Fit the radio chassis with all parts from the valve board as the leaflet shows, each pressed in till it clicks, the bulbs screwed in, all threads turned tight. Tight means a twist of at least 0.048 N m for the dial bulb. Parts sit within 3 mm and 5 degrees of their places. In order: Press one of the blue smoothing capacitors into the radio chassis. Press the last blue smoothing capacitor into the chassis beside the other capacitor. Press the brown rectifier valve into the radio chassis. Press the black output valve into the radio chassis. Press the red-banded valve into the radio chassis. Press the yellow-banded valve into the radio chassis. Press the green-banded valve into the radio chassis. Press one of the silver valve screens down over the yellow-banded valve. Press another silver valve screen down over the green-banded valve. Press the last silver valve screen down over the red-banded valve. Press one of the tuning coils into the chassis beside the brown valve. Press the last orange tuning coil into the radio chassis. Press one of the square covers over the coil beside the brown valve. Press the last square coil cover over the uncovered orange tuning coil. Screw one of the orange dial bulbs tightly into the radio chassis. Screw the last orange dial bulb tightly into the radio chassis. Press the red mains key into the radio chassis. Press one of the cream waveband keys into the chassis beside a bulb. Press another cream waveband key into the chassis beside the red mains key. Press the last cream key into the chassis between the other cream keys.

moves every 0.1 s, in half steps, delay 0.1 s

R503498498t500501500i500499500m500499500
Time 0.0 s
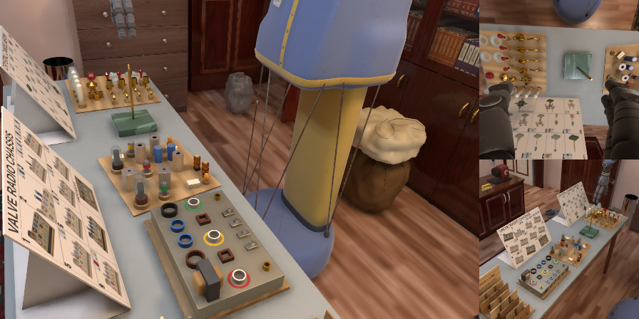C534 R410583558500600500544500410152t500408677i515590678m485590678e421466663

R494498501t500509500i500491500m500491500
R481498504t500512500i500488500m500488500
R463498507t500511499i500489499m500489499
R446498510t500508499i500490499m500490499
R427500514t500507500i500489500m500489500e494510506
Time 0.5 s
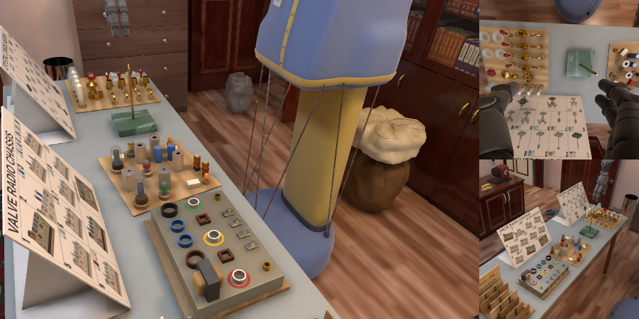C534 R401583560500600500544499410131t500422676i515575678m485575678e420468664

R410504517t500506500i500488500m500488500e494512501
R403510519t500506500i500495500m500495500e489518497
R400516518t500507500i500495500m500495500e486522492
R410522517i500499500m500499500e484524488
R427530514t500505501i500491500m500491500e483526487
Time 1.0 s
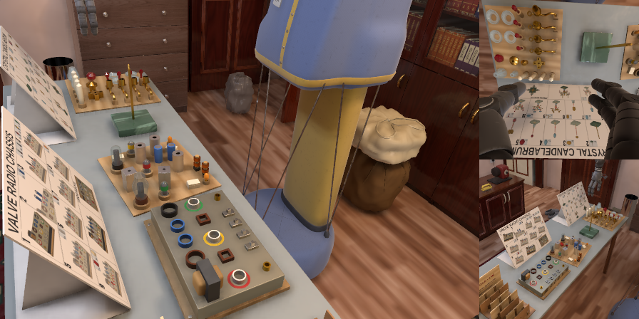C534 R375588566501600500544499410110t500432677i515565678m485565678e417472663

R449530508t500501500i500498500m500498500
R469526506t500502500i500497500m500497500
R486516503i500503500m500503500
R496504500i500502500m500502500
hold
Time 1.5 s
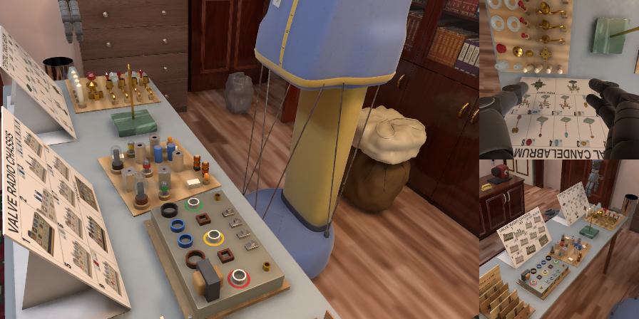C534 R366594568500600500544500410105t500435677i515562678m485562678e415476662

hold
hold
hold
R504496500
R506494499
hold
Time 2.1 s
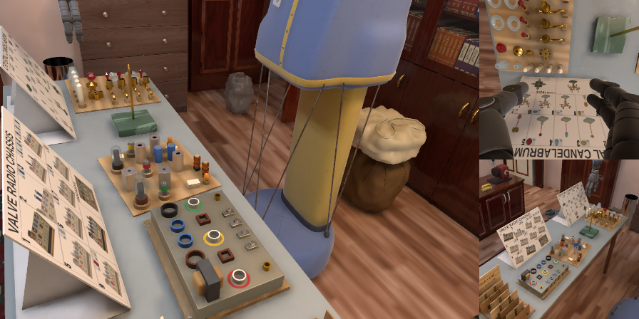C534 R366594568500600500544500410105t500435677i515563678m485563678e415476662

hold
R503496498
hold
B499502500
B497507500
B495514500
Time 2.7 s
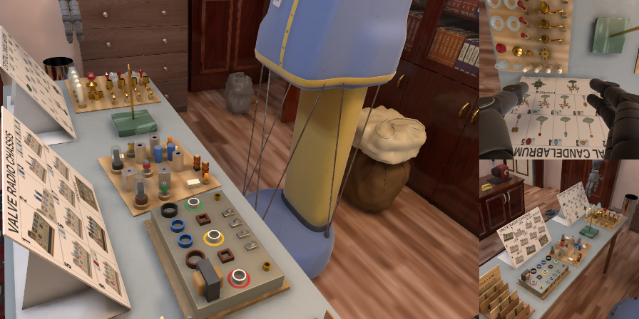C534 R367594567500600500544500410105t500435677i515563678m485563678e416476661

B492522500
B490530501
B488536501
B485542500
B482549500
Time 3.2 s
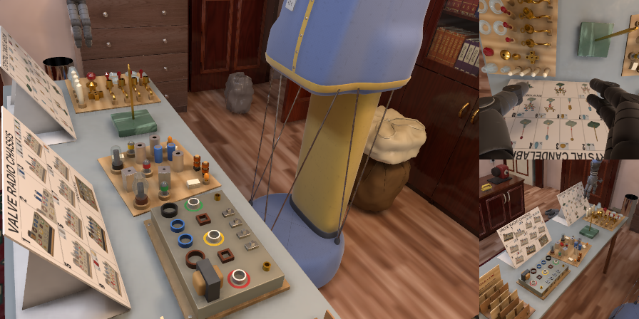C534 R381594553500600500544500410105t500435677i515563678m485563678e429476647

B480554501
B479558501
B479561501
B478563501
B477565501
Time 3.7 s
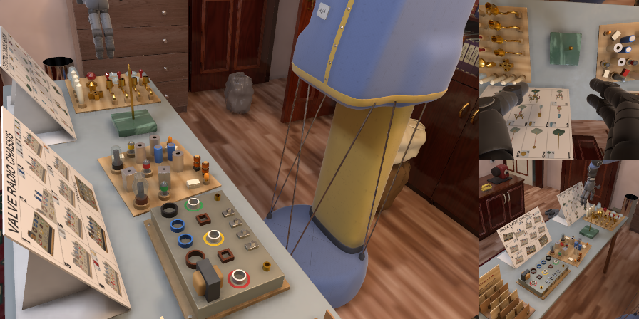C534 R405593529500600500544500410105t500435677i515563678m485563678e454476623

B476566501
B477564501
B478563501
B478562501
B479557501
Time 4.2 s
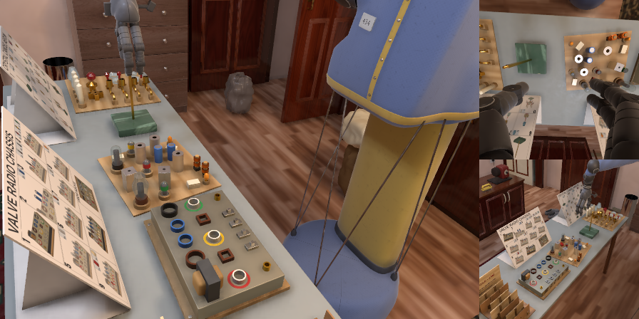C534 R433593502500600500544500410105t500435677i515563678m485563678e481476596

B480554501
B483549501
B485544501
B487537500
B489531500
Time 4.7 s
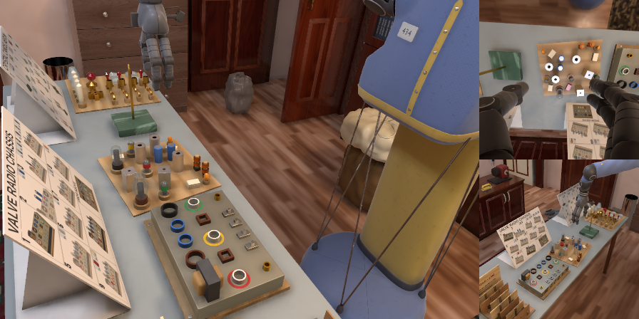C534 R453593482500600500545500411105t500435677i515563678m485563678e500476577

B492523501
B494516500
B497508500
hold
hold
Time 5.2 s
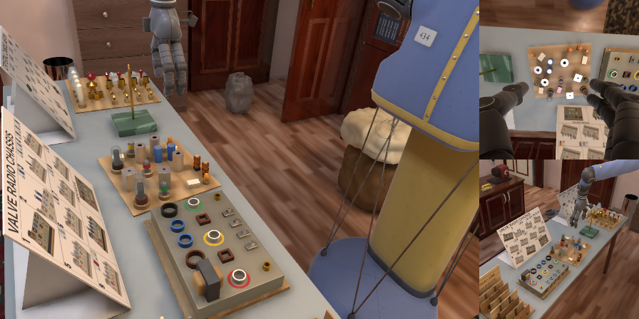C534 R459593477500600500545500411105t500435677i515563678m485563678e506476572

hold
hold
hold
hold
hold
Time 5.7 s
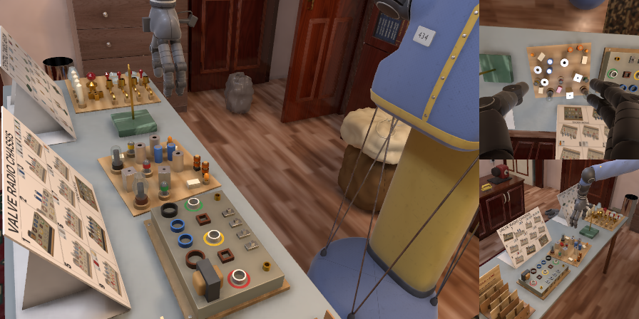C534 R459593477500600500545500411105t500435677i515563678m485563678e506476571

Rt500502500i500499500m500499500
R501500502500506500500t500510500i500491500m500491500
R499504503500512500500t500513500i500488500m500488500
R496518505500518500500i500488500m500488500
R493538508500526500500t500506500i500488500m500488500
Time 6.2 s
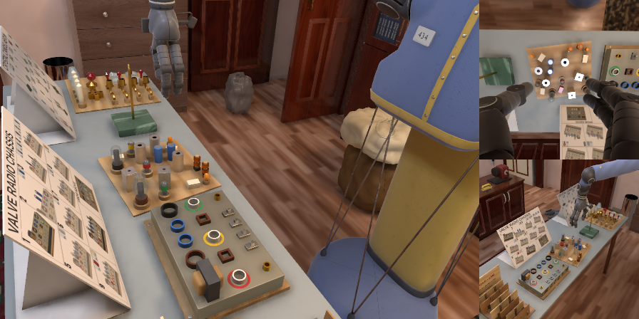C534 R457596478500600500537500407083t500446677i515552678m485552678e505478572

R491558512501536502500t500503500i500488500m500488500
R487574514501544502500t500504500i500488500m500488500e477554504
R484590516500550500500t500511500i500488500m500488500e474564503
R485600518500554500500t500512500i500488500m500488500e472574507
R487596517498548501500t500512500i500488500m500488500e473572506
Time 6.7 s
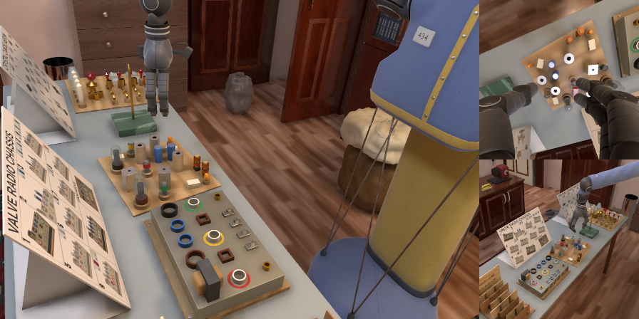C534 R453619482501600500494500400055t500457677i515535678m485535678e499493573

R489584513499538503500t500512500i500489500m500489500e478568506
R493570508499528503500t500513500i500495500m500495500e478578510
R497558506498520501500t500504499i500497499m500497499e482574513
R499540503498512501500t500512496i500489497m500489497
R503526501t500503499i500498500m500498500
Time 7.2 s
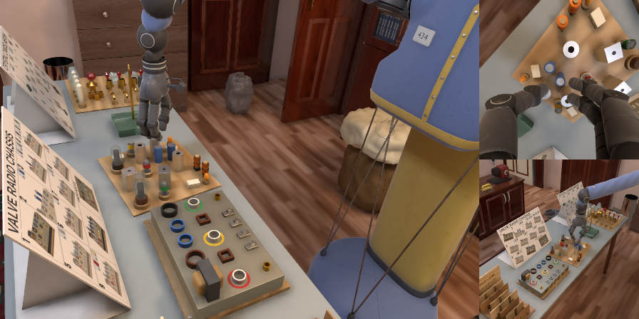C534 R450638485500600500469500405029t500471676i515523677m485523677e494509575

R502510499t500512497i500493498m500493498
Rt500499502i500504502m500504502
hold
hold
R503512498i500502500m500502500
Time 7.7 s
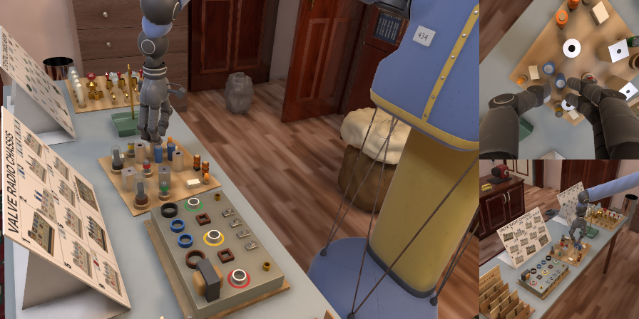C534 R450639485500600500469500405025t500475676i515523678m485523678e494510575

R502526496500502500500
R503532498
R503530498
R504526500
R502516499
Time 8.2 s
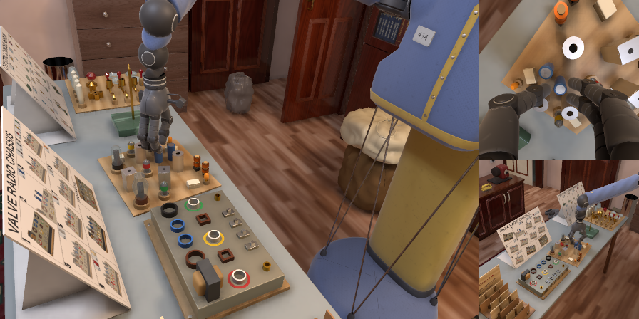C534 R450648484500600500468500405027t500475677i515524678m485524678e492516574

R502508499
R503504498
hold
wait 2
Rt500505500i500495500m500495500
R503498501
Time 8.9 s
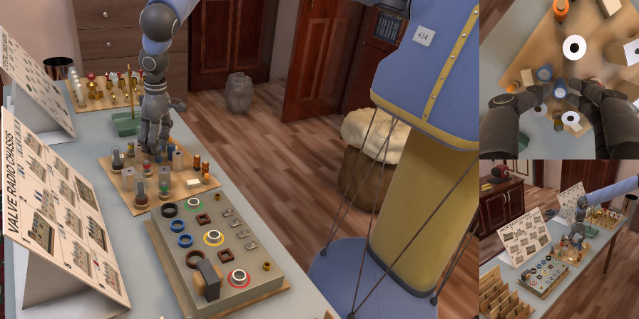C534 R450650484500600500469500405026t500475677i515524678m485524678e492517574

Rt500505500
Rt500505500i500495500m500495500
Rt500501500i500495500m500495500
Rt500499500i500495500m500501500
Rt500506498i500497499m500496499
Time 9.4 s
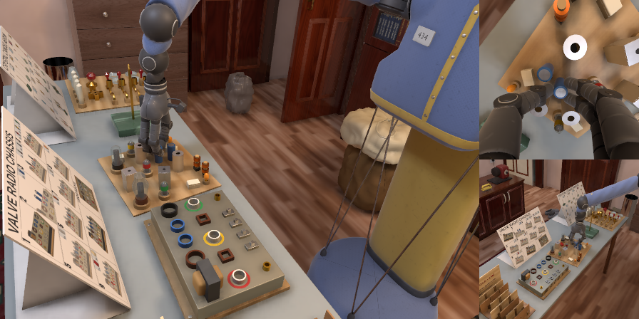C534 R450650484500600500469500405016t500479677i515516678m485518679e492517574

Rt500520492i500489495m500487495
Rt500525489i500485493m500482493
Rt500522490
R502488499i500484493m500481492
R502478499e501488495
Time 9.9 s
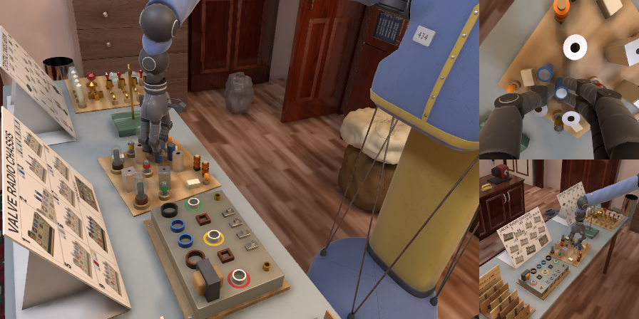C534 R450649484500600500469500405012t500483676i515516678m485518678e492517574

R504462495
R507446492
R513442474
R523446443502502499500
R533456412502504499500i500485494e497482426
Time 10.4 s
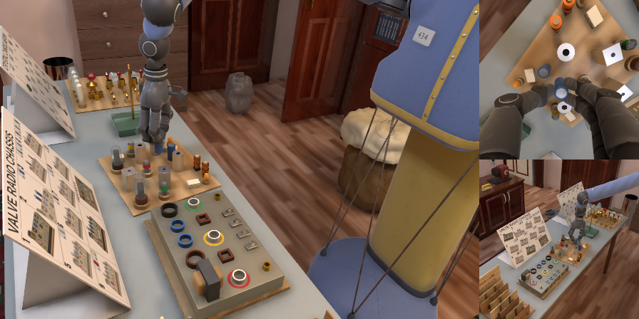C534 R453637478500600499468499405012t500483676i515515677m485518678e493510571

R537468396e497486410
R541476387500504500500e497496403
R543480386500504500500e499504402
R544486387500504500500e502510402
R543488390500504500500e506508402
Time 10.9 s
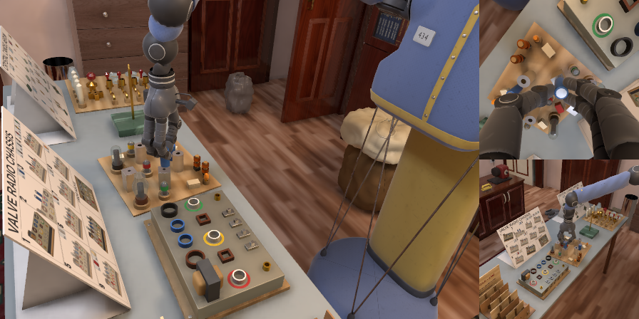C534 R462631450500600500465500406012t500483676i515516678m485518678e493507550

R544490387500504500500e511508399
R545490385498504501500e515510397
R544494387499504503500e518516398
R542496388498504501500e521520396
R541498391498504501500e526518397
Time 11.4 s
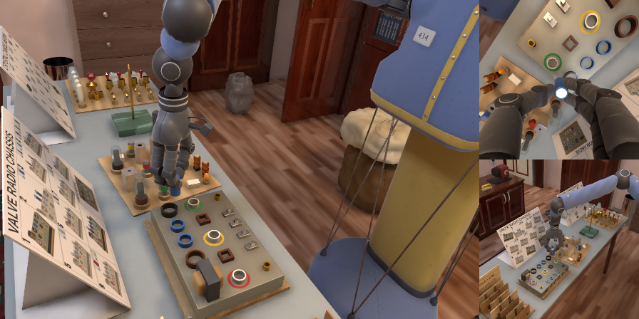C534 R474630415500600500461501408012t500483676i515516678m485518678e498509516

R539500399498504501500e529518402
R533504417498504501500t500522490i500483493m500480492
R527508434
R519510452498502501500i500484493m500481492
R514514471t500521491i500485494
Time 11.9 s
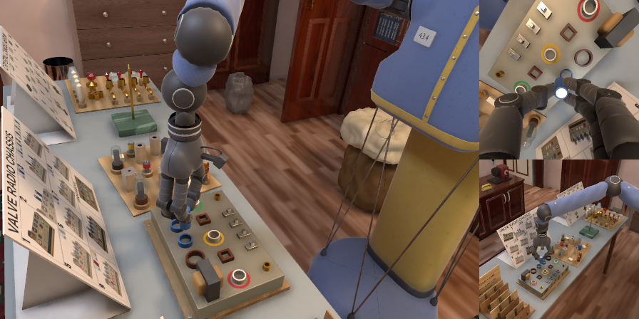C534 R481632394500600500458500409011t500483676i515515677m485518678e504514496

R508512486
R504504495
hold
hold
hold
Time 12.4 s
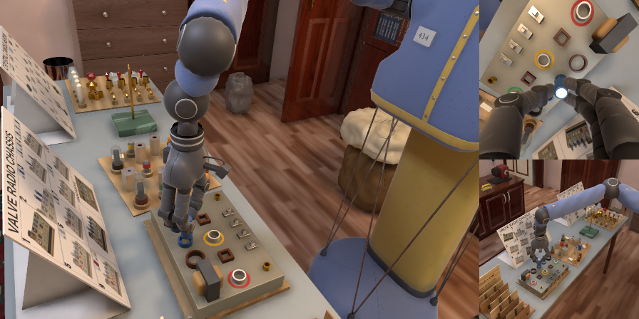C534 R482634392500600500458500409011t500483676i515516678m485518678e504515495

R500502500498500504500
R500506500494500506500
R503506501
R503502501
R502504499
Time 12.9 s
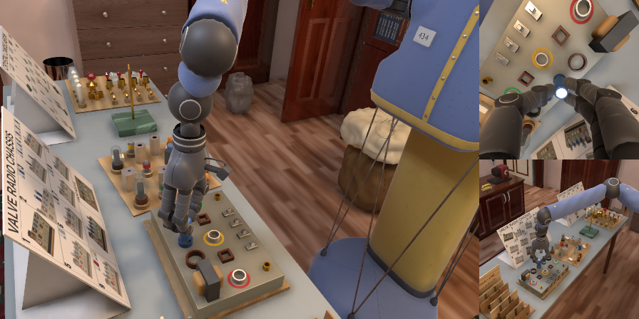C534 R481635392498600497458496409011t500483676i515516678m485518678e503516497

R502504499
R503506501
R503504501
R503502501
hold
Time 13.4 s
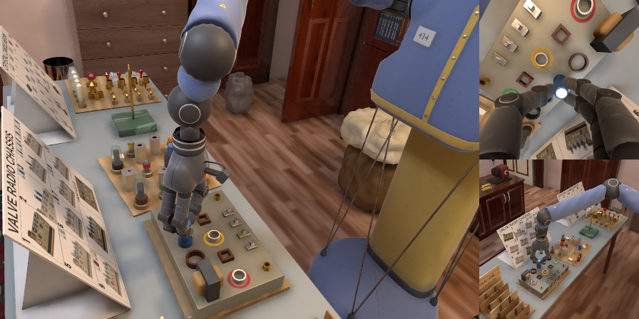C534 R481637392498600497458496409011t500483676i515516678m485518678e503517497

hold
hold
R503504498
R503512498
R503514501e503510489
R503514501
